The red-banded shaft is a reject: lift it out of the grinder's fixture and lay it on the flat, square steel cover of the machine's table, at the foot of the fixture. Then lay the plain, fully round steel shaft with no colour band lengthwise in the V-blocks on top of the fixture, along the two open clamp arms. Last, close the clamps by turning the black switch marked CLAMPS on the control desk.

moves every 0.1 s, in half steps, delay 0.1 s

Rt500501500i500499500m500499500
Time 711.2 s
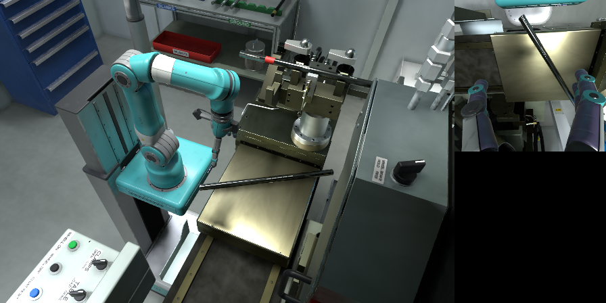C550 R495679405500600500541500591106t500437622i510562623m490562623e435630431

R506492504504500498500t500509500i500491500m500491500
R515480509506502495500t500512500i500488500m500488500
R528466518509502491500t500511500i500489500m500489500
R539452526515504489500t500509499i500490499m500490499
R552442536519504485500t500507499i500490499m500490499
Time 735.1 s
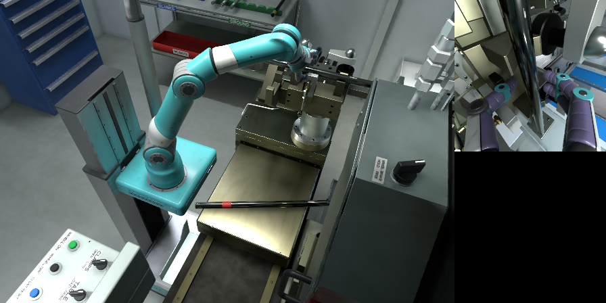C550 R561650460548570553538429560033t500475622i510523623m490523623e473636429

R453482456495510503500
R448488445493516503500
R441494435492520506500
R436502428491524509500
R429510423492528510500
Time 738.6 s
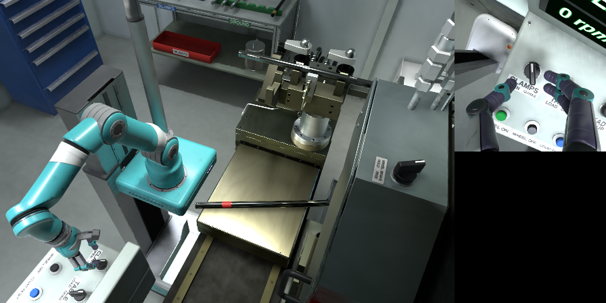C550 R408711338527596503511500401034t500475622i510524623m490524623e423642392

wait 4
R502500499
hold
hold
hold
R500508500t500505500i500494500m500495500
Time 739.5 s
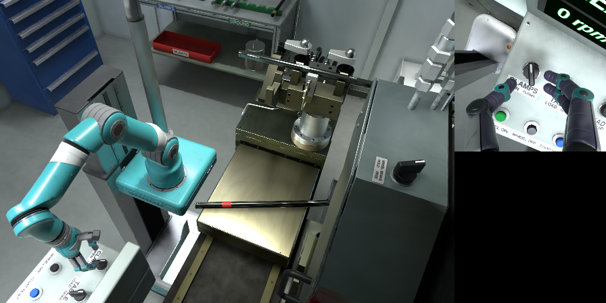C550 R408711337527596503510500401034t500475622i510524623m490524623e423642392

R502520499
R504530498t500505500m500495500
R505536497t500504499i500497499m500497499
R504532498t500511497i500492498m500492498
R504524498t500501500i500499500m500499500
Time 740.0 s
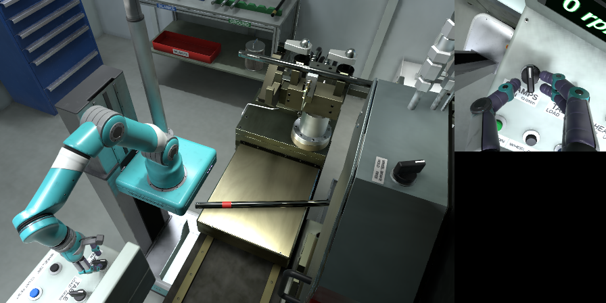C550 R409718337528596503510500401022t500481622i510518623m490518623e422642391

R502514499
Ri500503501
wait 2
Rt500504500i500495500m500496500
hold
Rt500505500i500495500m500496500
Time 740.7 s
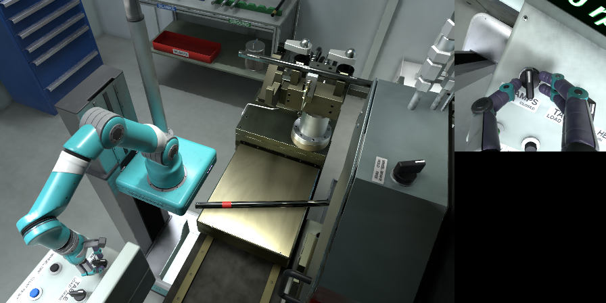C550 R409720337527596503510500401020t500482622i510517623m490517623e422643390

Rt500505500i500495500m500495500
Rt500504500i500495500
Rt500505500i500495500m500495500
Rt500499500i500494500m500495500
Rt500499500i500499499m500495500
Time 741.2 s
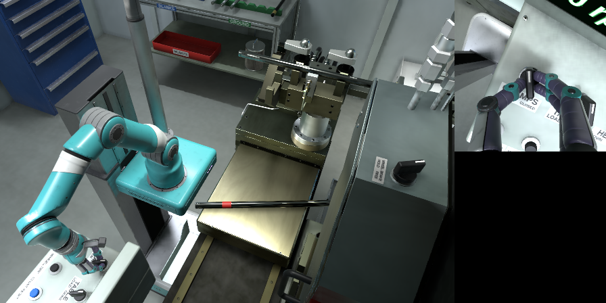C550 R409720337527596503510500401007t500488623i510510624m490510623e422643390

Rt500505498i500496498m500498499
Rt500513495i500492496m500494497
Rt500518491i500487494m500490494
Rt500518491i500486494m500488494
R500500500500504500500
R500498500500514500500
R500498500500528500500
R498500501500542500500
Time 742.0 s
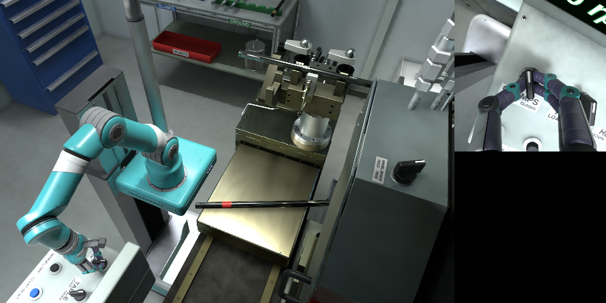C550 R409720337528596502506500400005t500490622i510508623m490509623e422643391

R499500503500556500500
R501498502500566500500
R501498502500572500500
R501500502500574500500
R501500502500570500500
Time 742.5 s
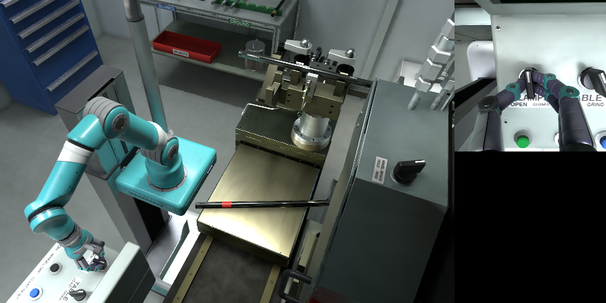C550 R409720337525596488457500410005t500490622i510508623m490510623e424639396

R501498502500564500500
R502498499500552500500
R502500499500536500500
R500500500500520500500
R499498498500508500500
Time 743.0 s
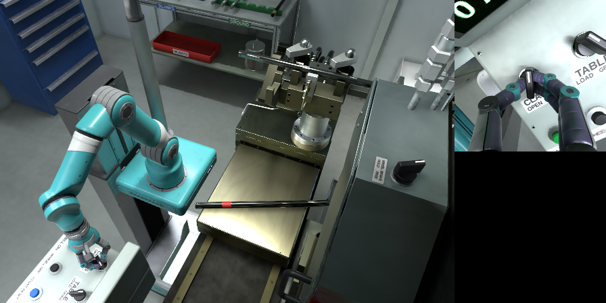C550 R409720338516596477418500442005t500490622i510508623m490509623e428636402

hold
R499500498500500500500
hold
Rt500515493i500489495m500489495
Rt500507497i500495498m500495498
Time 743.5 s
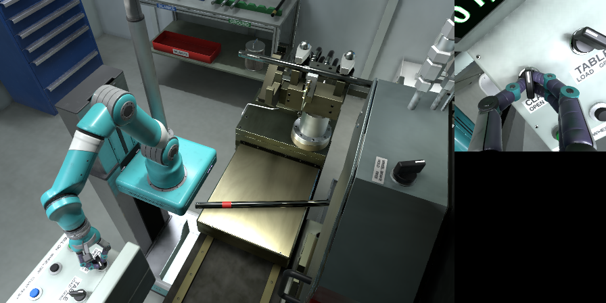C550 R409720338515596477416500446005t500490622i510508623m490509623e428636402

Rt500499500i500501500m500501500
Rt500498500i500502500m500502500
Rt500498500i500503500m500503500
Rt500497500i500504500m500504500
Rt500491500i500511500m500510500
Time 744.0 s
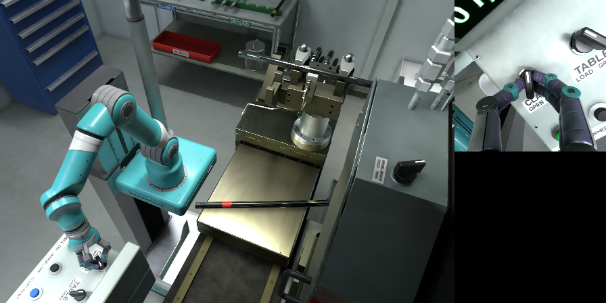C550 R409720337515596477416500446009t500487622i510510623m490511623e428636402

Rt500482500i500518500m500517501
Rt500486500i500516500
Rm500510500
hold
hold
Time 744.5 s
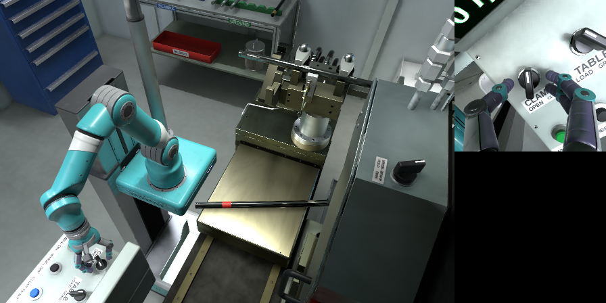C550 R409720337515596477416500446042t500471623i510527624m490527624e428636402

Rm500501500
R500496500
R500494500
R500482500
R500466500
R500448504
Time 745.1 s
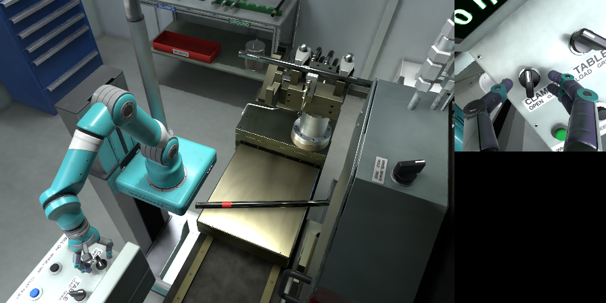C550 R409719337515596477416500446044t500470622i510529623m490529623e428635403

R500438509
R498432514
R496434520
R494444525
R494460525
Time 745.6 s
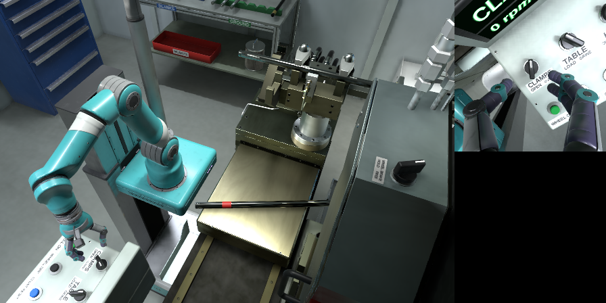C550 R409705339515596477416500446044t500470622i510529623m490529623e431633409

R496476520
R498486514
R500492509
hold
R500500500
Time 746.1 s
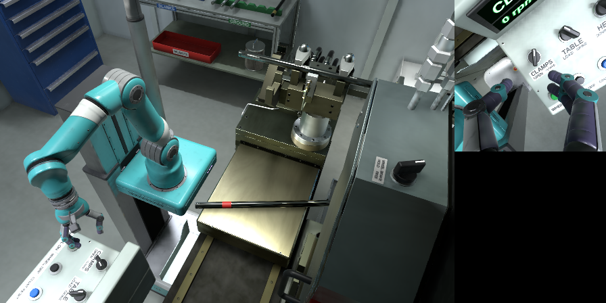C550 R407696345515596477416500446044t500470622i510529623m490529623e433632414

hold
hold
hold
hold
hold
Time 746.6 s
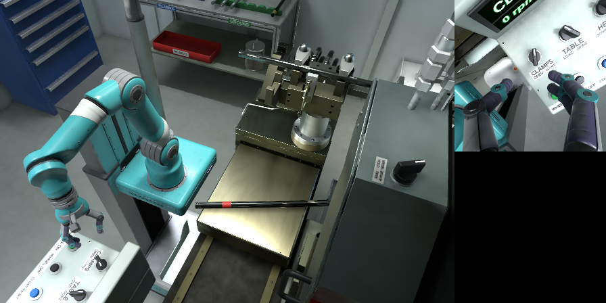C550 R407696345515596477416500446044t500470622i510529623m490529623e433632414

hold
hold
hold
hold
hold
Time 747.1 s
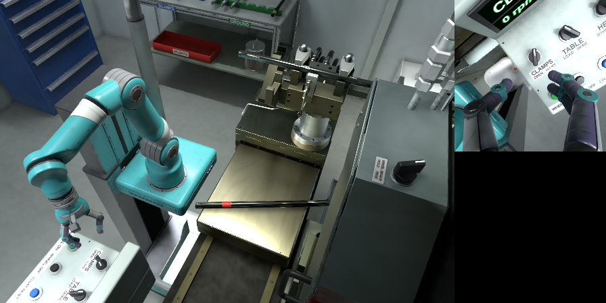C550 R407696345515596477416500446044t500470622i510529623m490529623e433632414

done
